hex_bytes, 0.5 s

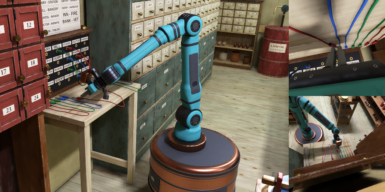R -321 639 1612, -71 64 28, -37 0 -93, 7. Camera 678, 1 36 93, 100 -4 0

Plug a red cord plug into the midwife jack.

8087C6800800800800EBE
